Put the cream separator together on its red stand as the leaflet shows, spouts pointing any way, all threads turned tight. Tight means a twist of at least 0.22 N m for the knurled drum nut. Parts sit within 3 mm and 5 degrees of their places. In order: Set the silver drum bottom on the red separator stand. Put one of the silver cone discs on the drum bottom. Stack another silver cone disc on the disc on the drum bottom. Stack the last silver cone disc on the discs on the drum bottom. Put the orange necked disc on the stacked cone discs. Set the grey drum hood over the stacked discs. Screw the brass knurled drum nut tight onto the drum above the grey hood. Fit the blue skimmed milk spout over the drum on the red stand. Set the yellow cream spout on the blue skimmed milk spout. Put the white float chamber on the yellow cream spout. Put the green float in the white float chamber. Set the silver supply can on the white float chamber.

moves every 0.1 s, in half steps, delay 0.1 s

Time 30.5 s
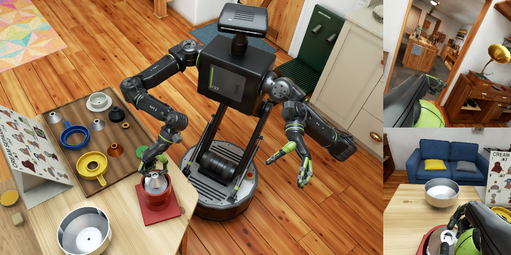C549 R473751405512586451403500477013t517527607i518566608m507544565r490542558l479541552e446725494 L577704384436540434436520574096t515512623i521394624m504394625r487393622l472396602e650737434

R500514504
R499524503e499506503
R499534503
R499536503
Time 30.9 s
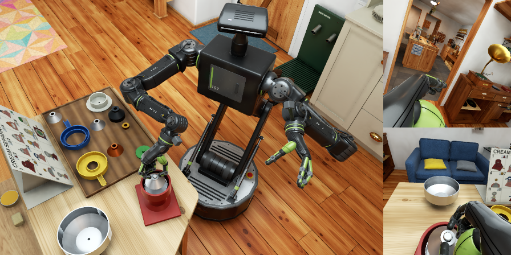C549 R473755406511586451403500477013t517527607i518566608m507544565r490542558l479541552e446726495 L577704384436540434436520574096t515512623i521394624m504394625r487393622l472396602e650737434

R499534503
R499524503
R499516503
R499506503
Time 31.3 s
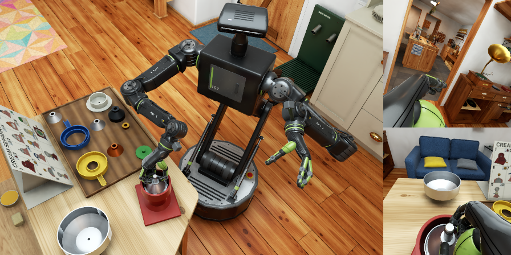C549 R473763406512586451403500477013t517527607i518566608m507544565r490542558l479541552e446730495 L577704384436540434436520574096t515512623i521394624m504394625r487393622l472396602e650737434

hold
Rt500503498
Rt500504498i501493497m500500499
Rt500503499i501495498r500500499l500500499
Rt500501499i500498499l500500499
R499500503500496500500t500499500i500501500m500500501r500500501l500500501
Rt499496501i499503500m500500501r500500501l500500501
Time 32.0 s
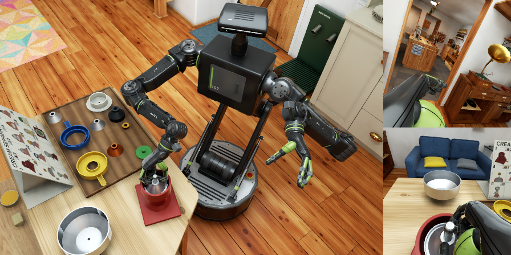C549 R473763406512586451403500477013t517527607i518566608m507544564r490542557l478541552e446731496 L577704384436540434436520574096t515512623i521394624m504394625r487393622l472396602e650737434

R499498503t499494500i499506500
R499486503500502500500t499491501i499510500m500499504r500500502l501499502
R501470502500504500500t499495500i499506500m500500506l501499504
R501452502t500499499m500500506r500497504l500500503
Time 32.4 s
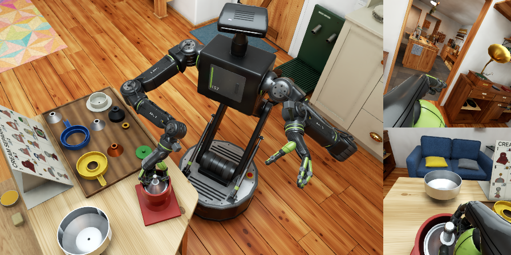C549 R473762406512587451403500477024t517519607i517573608m507544567r490542559l478540554e446730495 L577704384436540434436520574096t515512623i521394624m504394625r487393622l472396602e650737434

R500442504i500499499m500500505r500498504l500500503e498466494
R501444504
R499454503m500500502r500500502l500500502
R501472502r500500502
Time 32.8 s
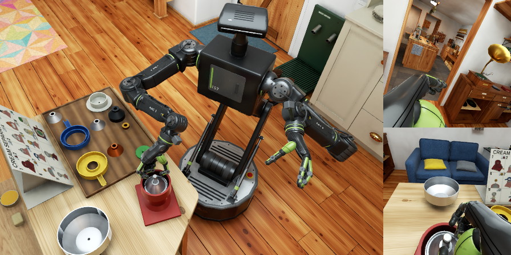C549 R473752406511586451403500477024t517520606i516574607m507543573r490540563l478540557e446725494 L577704384436540434436520574096t515512623i521394624m504394625r487393622l472396602e650737434

Rm500500501r500500502
hold
Rl501499501
R499498503
hold
R497498503
hold
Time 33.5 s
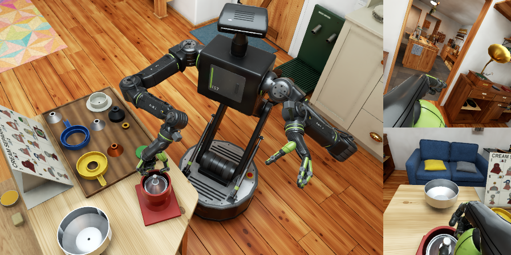C549 R473749406512587451403500477023t517520606i517573607m507543574r490540566l479539559e446723494 L577704384436540434436520574096t515512623i521394624m504394625r487393622l472396602e650737434

hold
hold
R483498524500504500500
R466498545500508500500
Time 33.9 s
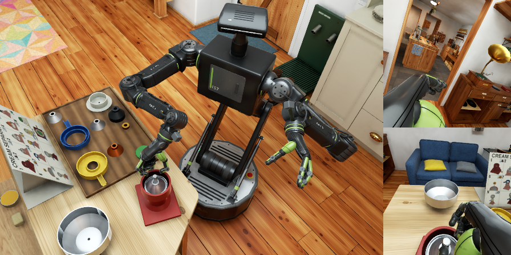C549 R473749406511587451403500477023t517520606i517573607m507543574r490540566l479539559e446723494 L577704384436540434436520574096t515512623i521394624m504394625r487393622l472396602e650737434

R450498564499510498500
R442498576499512498500e457502562
R437502582500514500500e456500570
R436504585500514500500e458500579
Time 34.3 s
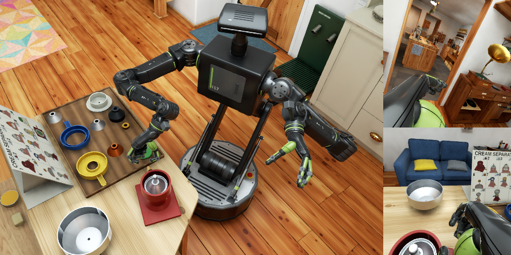C549 R461749420508586450401501486023t517520606i517573607m507543574r490540566l479539559e438724505 L576704384436540434436520574096t515512623i521394624m504394625r487393622l472396602e650737434

R434506585500514500500
R434510585502514499500
R436512583502514499500
R436514583500514500500
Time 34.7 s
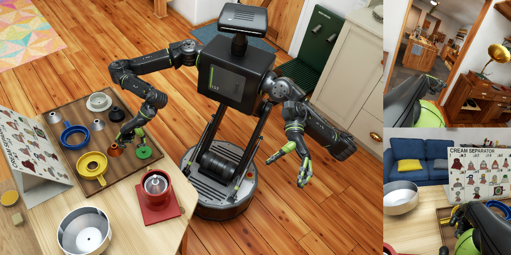C549 R447751438502586449400501496023t517520606i517573607m507543574r490540566l479539559e430725522 L577704384436540434436520574096t515512623i521394624m504394625r487393622l472396602e650737434

R436518583500514500500e482494597
R436522583500514500500
R437524582501512502500
R437526582500510500500
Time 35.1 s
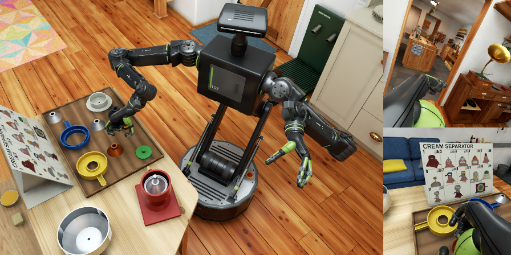C549 R433755456497586449400501507023t517520606i517573607m507543574r490540566l479539559e426725544 L576704384436540434436520574096t515512623i521394624m504394625r487393622l472396602e650738434

R437528580500510500500
R439530580502512499500
R440532579502512499500
R439532580500512500500
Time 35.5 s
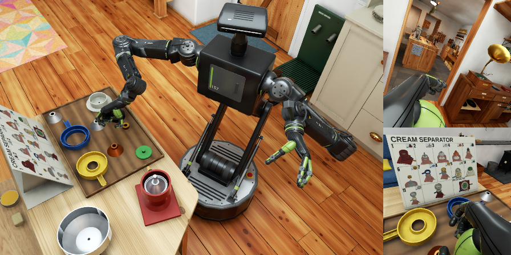C549 R419762474493587450401501515023t517520606i517573607m507543574r490540566l479539559e428723565 L576703384436540434436520574096t515512623i521394624m504394625r487393622l472396602e650738434

R439534580500512500500
R440538577500512500500
R442540576500510500500
R441542574500510500500
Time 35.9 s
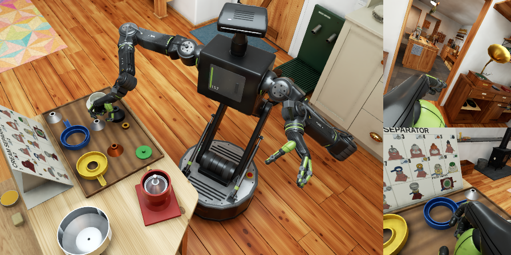C549 R405770491489586451403501523023t517520606i517573607m507543574r490540566l479539559e433718582 L576703384436540434436520574096t515512623i521394624m504394625r487393622l472396602e650738434

R445550568500510500500
R452556559501508502500
R469554542501506502500
R483548522
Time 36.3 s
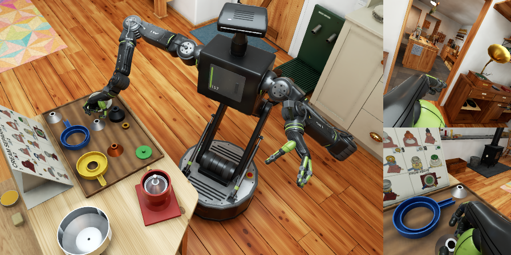C549 R394782505485586452404500529023t517520606i517573607m507543574r490540566l479539559e438713590 L576703384436540434436520574096t515512623i521394624m504394625r487393622l472396602e650738434

R495528508
hold
R502498499
hold
hold
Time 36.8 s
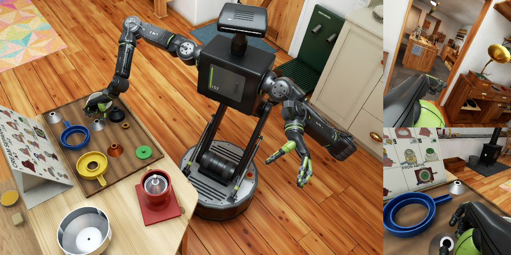C549 R393787507485586452405500530023t517520606i517573607m507543574r490540566l479539559e438714590 L576703384436540434436520574096t515512623i521394624m504394625r487393622l472396602e650737434

hold
R501498497
R500498496
hold
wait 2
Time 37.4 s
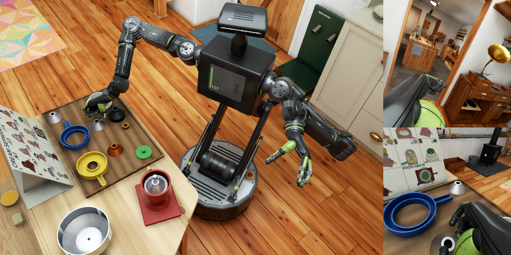C549 R393787506485586452405500530023t517520606i517573607m507543574r490540566l479539559e437714590 L576703384436540434436520574096t515512623i521394624m504394625r487393622l472396602e650737434

R503514501
R506528504t500504500i500496500
R505528502
R503520501i500496500
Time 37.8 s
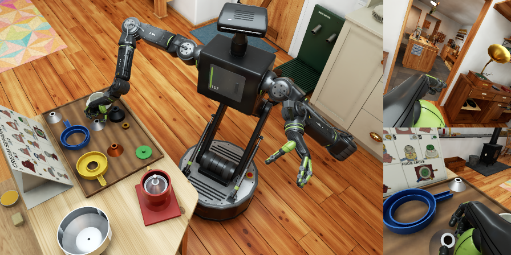C549 R393791507485587452405500530021t517522606i517571607m507543574r490540566l479539559e437715589 L576703384436540434436520574096t515512623i521394624m504394625r487393622l472396602e650737434

R502510499t500503500i500496500
Ri500496500
Rt501502500i501496500
Rt501500500i500500501
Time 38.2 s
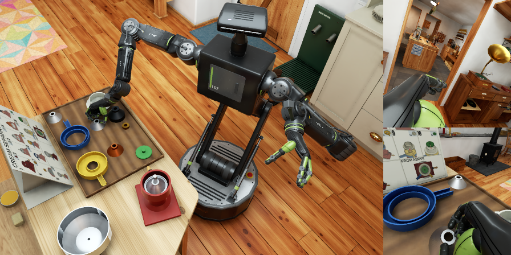C549 R393793507485586452405500530015t517525606i517567607m507543574r490540566l479539559e436716588 L576703384436540434436520574096t515512623i521394624m504394625r487393622l472396602e650737434

R500500500t500501499i500498499
R500500500t500504499i500496499m500500497r500501498l500500498
Ri501495498r500500497
Rt500505499i501495498m500500497l501500497
R500498500t500506498i501493497m500500497r500500497
R500492500t500504499i501495499m500500497r500500497l501501498
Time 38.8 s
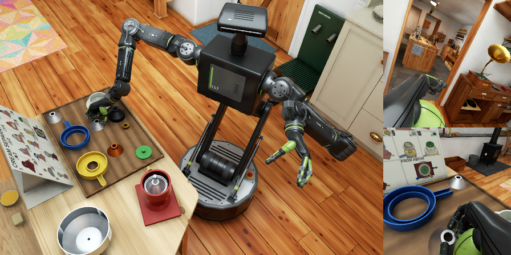C549 R393793507485586452405500530013t517526606i518566607m507544571r490540563l479539557e437716588 L576703384436540434436520574096t515512623i521394624m504394625r487393622l472396602e650737434

R499482498t500503499m500500497l500500498
R501462497m500500497r500500497l500500498
R505442496m500500497r500501498l500500498
R516428481500496500500i500496498m500501498
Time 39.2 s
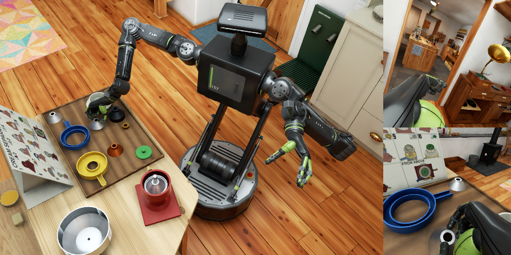C549 R393789507485586452405500530013t518527607i518565608m507544567r490540560l479540555e437714589 L576703384436540434436520574096t515512623i521394624m504394625r487393622l472396602e650738434

R532424460500492500500
R544432442500490500500r500501499l500501499
R554444430500488500500i501495498
R557450426500486500500m500500499r500501499
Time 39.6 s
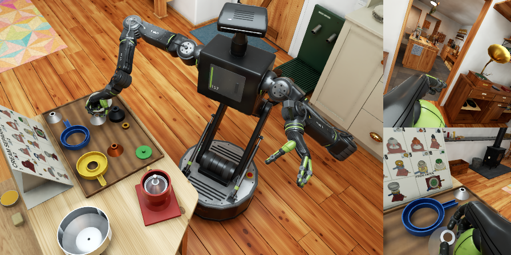C549 R401772497488586451403500524013t518527607i517566608m507544565r490541558l478540553e436715587 L577703384436540434436520574096t515512623i521394624m504394625r487393622l472396602e650737434

R557450424500484500500
R558452424500484500500e470524439
R561456425500486500500e470518428
R560458423500488500500
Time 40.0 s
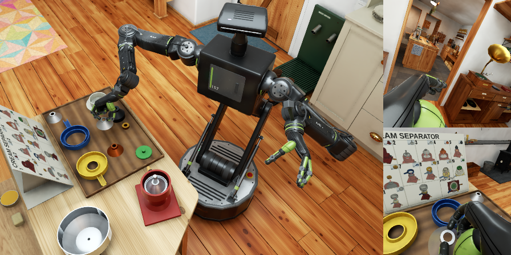C549 R412763483493587450401500515013t518527607i518566608m507544565r490542558l478541552e432719579 L576703384436540434436520574096t515512623i521394624m504394625r487393622l472396602e650737434

R560462423500488500500
R560462421500488500500
R560464421500488500500m500500501
R560466423500490500500
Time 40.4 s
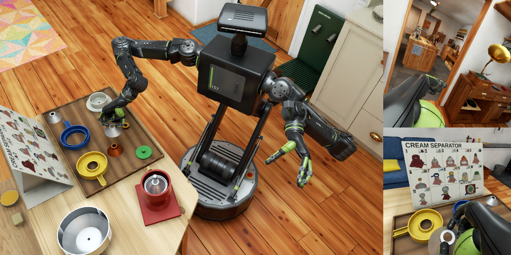C549 R427754463498587450400500504013t518527607i518566608m507544565r490542558l478541552e426724554 L576703384436540434436520574096t515512623i521394624m504394625r487393622l472396602e650737434

R562466422499490498500
R564468422499490498500e508494394
R564470422500488500500e514490398
R561474420498488501500m500500499e522492401
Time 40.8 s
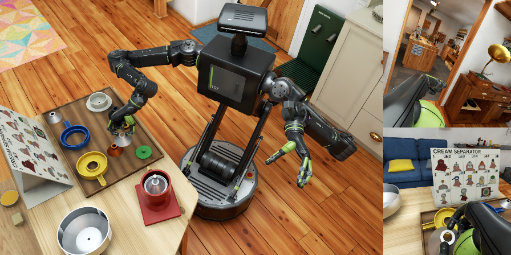C549 R439748448502587450400501498013t518527607i518566608m507544565r490542558l478541552e426724536 L576704384436540434436520574096t515512623i521394624m504394625r487393622l472396602e650737434

R561478420498488501500e525492409
R563482420500488500500e533492408
R564486422500488500500e536492415
R564490422498488501500t500504498r499501499e542494419
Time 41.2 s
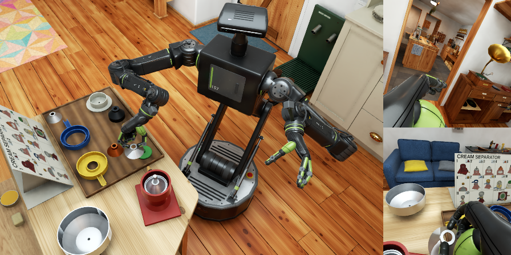C549 R453744430506587451401501489013t518527607i518566608m507544565r490542558l478541552e432722515 L576704384436540434436520574096t515512623i521394624m504394625r487393622l472396602e650737434

R564498422498488501500t500505497i501494497m500500499l500501499e547494422
R560508423498490501500t500506497i501493496e548500430
R555518432499490498500i501492496r500501499e544504442
R537532456t499507497i501491496m500501499
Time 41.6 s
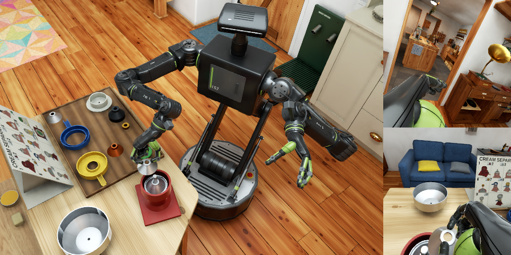C549 R469744410510587452402500480013t518527607i517566608m507544564r490542557l478542552e444721496 L577704384436540434436520574096t515512623i521394624m504394625r487393622l472396602e651737434

R517540478498498501500
R504526494t499506497i501492497r500500499l500500499
R501508502t500503498i501495498
Rm500499501l501500500
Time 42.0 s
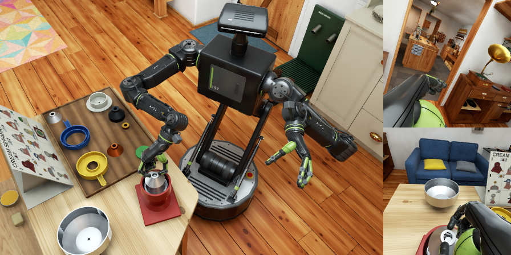C549 R473750405511587452403500478014t517527607i517566608m507545563r490543556l478542551e446724493 L577704384436540434436520574096t515512623i521394624m504394625r487393622l472396602e650737434

Rt500502498r500500501l501499501
hold
Rm500500501r500500502
R498498505
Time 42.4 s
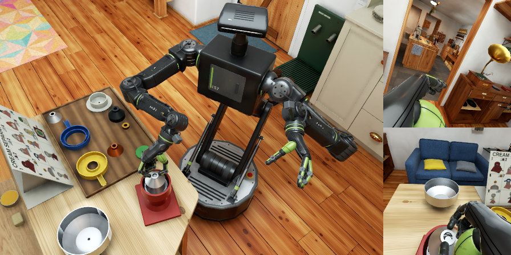C549 R473751405511587451403500478013t518527607i517566608m507544564r490543557l478541552e446724493 L577704384436540434436520574096t515512623i521394624m504394625r487393622l472396602e651737434

R497498508
hold
hold
hold
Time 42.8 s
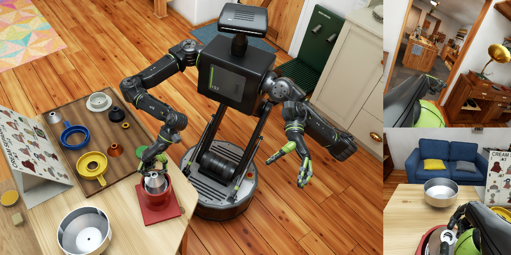C549 R473751406511587451403500478013t518527607i517566608m507545565r490543558l478541552e446724494 L577704384436540434436520574096t515512623i521394624m504394625r487393622l472396602e650737434

R501498502
R501502502499500503500
R501506504
R501512504
R499520503
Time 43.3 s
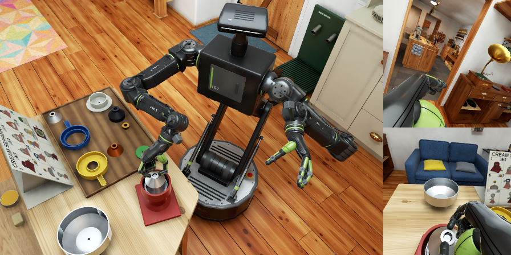C549 R473752406510587451403499478013t518527607i517566608m507545565r490543558l478541552e446725494 L577704384436540434436520574096t515512623i521394624m504394625r487393622l472396602e650737434

R499528503
R499534503
R499534503
R499526503
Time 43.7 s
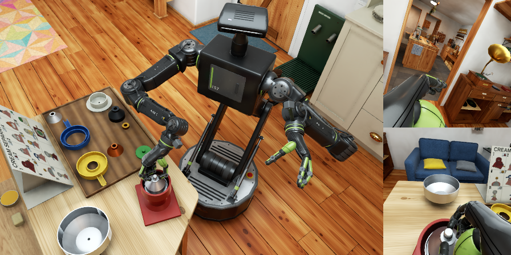C549 R473760406510587451403499478013t518527607i517566608m507545565r490543558l478541552e446729495 L577704384436540434436520574096t515512623i521394624m504394625r487393622l472396602e650737434

R499516503
R499506503
hold
hold
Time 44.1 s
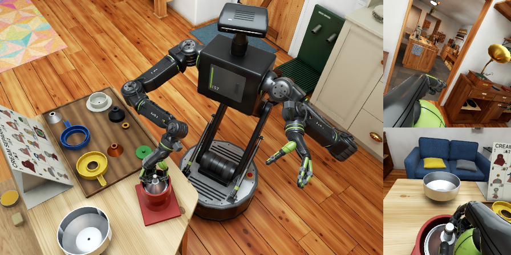C549 R473762406510587451403499478013t518527607i518566608m507545565r490543558l478541552e446731495 L577704384436540434436520574096t515512623i521394624m504394625r487393622l472396602e650737434

R499500503500498500500t499501499i500498499
R499500503500496500500t499500500i500499500
Rt500498500i500502500
R499498503t500495500i500505500
R499486503t499492500i499509500m500499502r500500502l500500502e500486496
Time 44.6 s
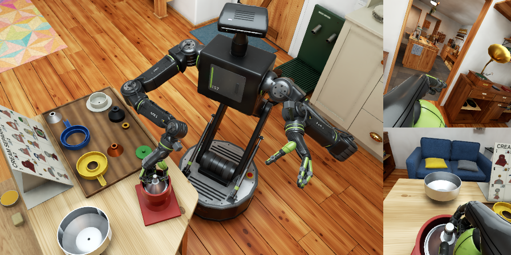C549 R473762406511587451403499476014t518526607i517566608m507545565r490543558l478541552e446731495 L577704384436540434436520574096t515512623i521394624m504394625r487393622l472396602e650737434

R501472502500504500500m500499505r500500503l500500503
R501454502t499498500i499503500m500500506r500498505l500499503
R501448504m500500506r500498504l501498503
R499448503m500500505r500500502l501498503
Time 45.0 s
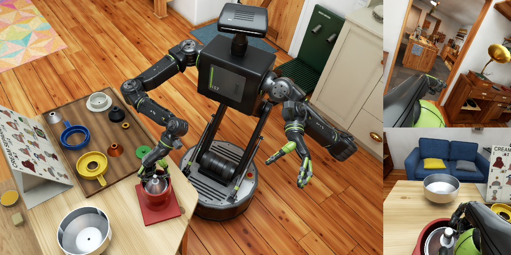C549 R473757406510587451403499478025t517519607i517574608m507544569r490542561l478541555e446728494 L577704384436540434436520574096t515512623i521394624m504394625r487393622l472396602e650737434

R499456503r500500502l501499504
R499472503r500500502l500500503
hold
Rr500499501
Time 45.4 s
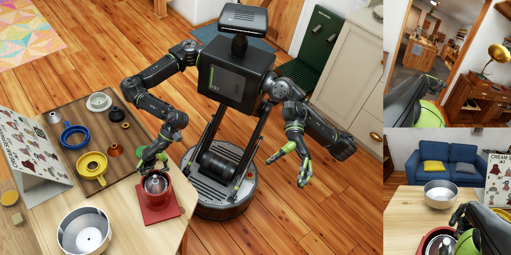C549 R473749406510587451403499478023t517520607i516574608m507544574r490541564l479539559e446724493 L577704384436540434436520574096t515512623i521394624m504394625r487393622l472396602e650737434

Rr500499501
R496498506
R481498518500504500500e485496517
R462498534500506500500e472496532
R440496551497510499500e461500549
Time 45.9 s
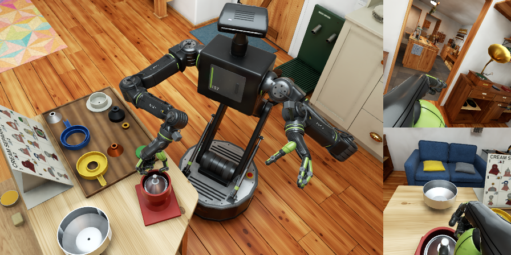C549 R471749407510587451402499479023t517520607i516574608m507544574r490540566l479539559e445723495 L577704384436540434436520574096t515512623i521394624m504394625r487393622l472396602e651737434

R428498562499514498500
R421498567500514500500
R422500569500514500500
R420502570500516500500e462498575
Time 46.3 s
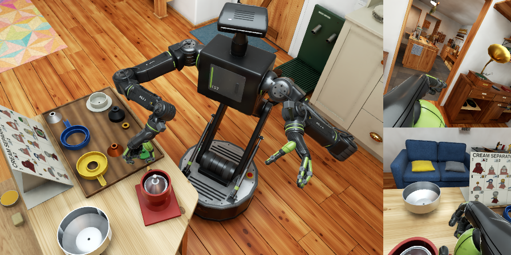C549 R457748419506586450401499488023t517520607i516574608m507544574r490540566l479539559e436724507 L576704384436540434436520574096t515512623i521394624m504394625r487393622l472396602e651737434

R419504568500516500500
R419504568500516500500
R420506570500516500500
R422508569500516500500
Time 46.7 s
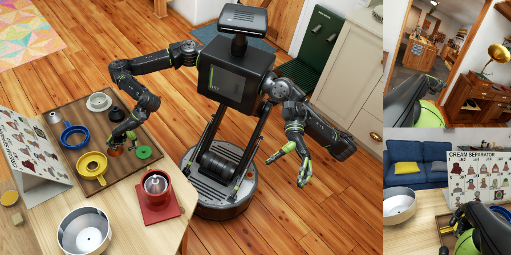C549 R439749434500586449400499499023t517520607i516574608m507544574r490540566l479539559e429724524 L577704384436540434436520574096t515512623i521394624m504394625r487393622l472396602e650737434

R421508567500514500500e486496580
R421510567500514500500e490490579
R419512568502514499500
R421516567502514499500
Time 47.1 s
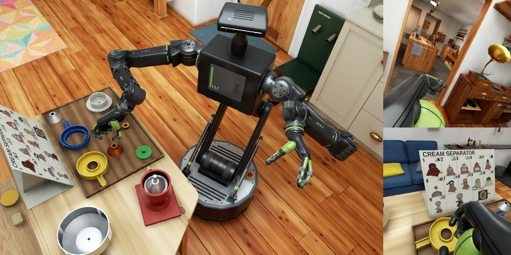C549 R421752448494586449401499510023t517520607i516574608m507544574r490540566l479539559e426724541 L576703384436540434436520574096t515512623i521394624m504394625r487393622l472396602e651737434

R421514567500516500500
R421518567500514500500
R423518566498512501500
R423518566498512501500
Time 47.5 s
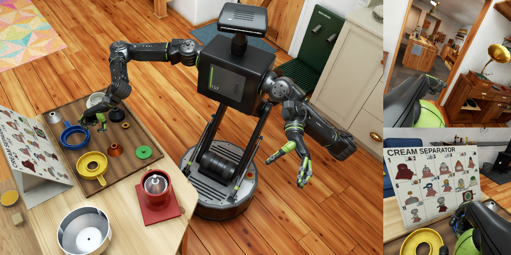C549 R403756463489587451402500521023t517520607i516574608m507544574r490540566l479539559e426724557 L576704384436540434436520574096t515512623i521394624m504394625r487393622l472396602e651737434

R423520566500512500500
R422522564500514500500
R422522564500514500500
R423522566500514500500
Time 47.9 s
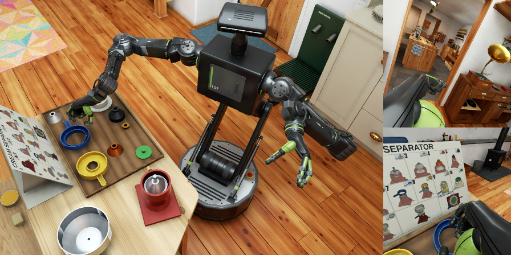C549 R386760477485586452405500530023t517520607i516574608m507544574r490540566l479539559e428722568 L576703384436540434436520574096t515512623i521394624m504394625r487393622l472396602e651737434

R423524566500514500500
R424526564500512500500
R424526564500512500500
R424528564500512500500
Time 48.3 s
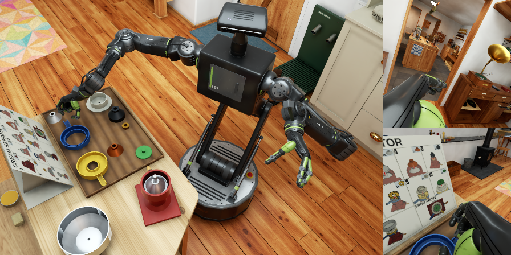C549 R368766491481586454408500539023t517520607i516574608m507544574r490540566l479539559e430721575 L576703384436540434436520574096t515512623i521394624m504394625r487393622l472396602e651737434

R426530563501512502500
R425532561501512502500
R425534561500512500500e497502493
R432538556500510500500
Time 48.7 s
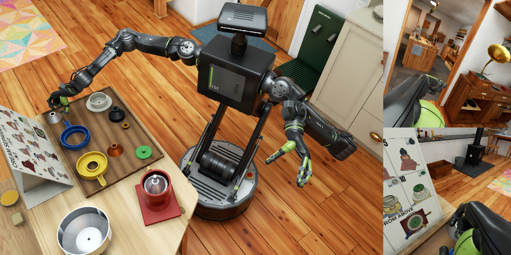C549 R351773505476587456412500547023t517520607i516574608m507544574r490540566l479539559e431722576 L576703384436540434436520574096t515512623i521394624m504394625r487393622l472396602e651737434

R440542549499510503500
R460550535501508502500
R479546519500504500500
R493526505
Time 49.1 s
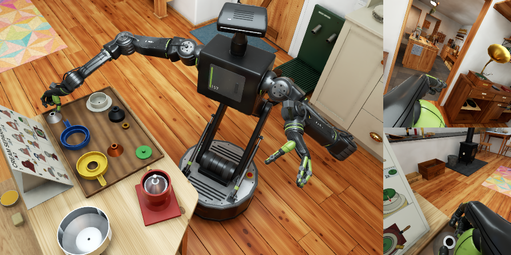C549 R338783516473586457415500553023t517520607i516574608m507544574r490540566l479539559e429724572 L576703384436540434436520574096t515512623i521394624m504394625r487393622l472396602e651737434

hold
hold
hold
R502498499
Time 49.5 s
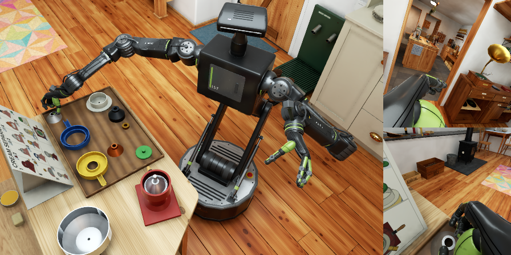C549 R337787517473586457415500553023t517520607i516574608m507544574r490540566l479539559e429725570 L576703384436540434436520574096t515512623i521394624m504394625r487393622l472396602e651737434

R504498499
R505498496
hold
hold
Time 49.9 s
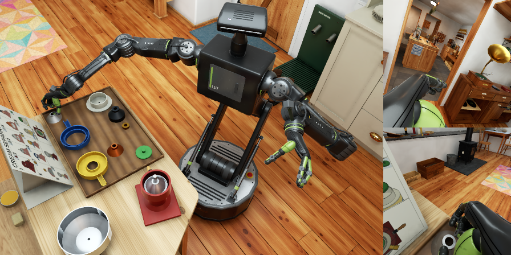C549 R337787517473586457415500553023t517520607i516574608m507544574r490540566l479539559e429725571 L576703384436540434436520574096t515512623i521394624m504394625r487393622l472396602e651737434

hold
R501512504
R501526508503500501500t501505500i501495500
R501528508
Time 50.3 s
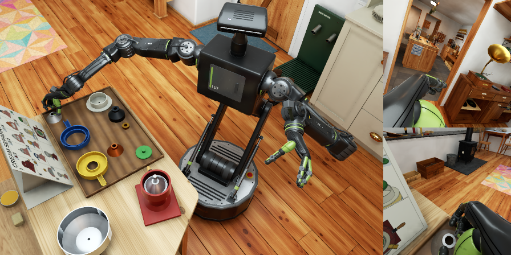C549 R338789517473586457415500553023t517520607i516573608m507544574r490540566l479539559e429726570 L576703384436540434436520574096t515512623i521394624m504394625r487393622l472396602e651737434

R501518504500500500500t500505500i500495500
R501508502i501495500
Ri501495500
R502498499t500497500i500499500
